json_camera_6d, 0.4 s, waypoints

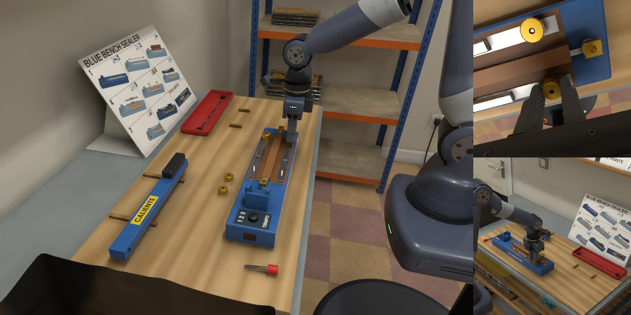R 145 -60 948, -2 84 54, 24 -52 82, 21. Base. Camera 1408, 2 -84 -54
{"arm": {"position": [0.145, -0.060, 0.948], "rotation": [-0.972, -0.141, 0.190, 0.236, -0.523, 0.819], "gripper": 0.021}, "base": [0.000, 0.000, 0.000]}

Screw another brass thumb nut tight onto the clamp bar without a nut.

{"arm": {"position": [0.145, -0.059, 0.948], "rotation": [-0.970, -0.144, 0.195, 0.242, -0.522, 0.818], "gripper": 0.037}, "base": [0.000, 0.000, 0.000]}
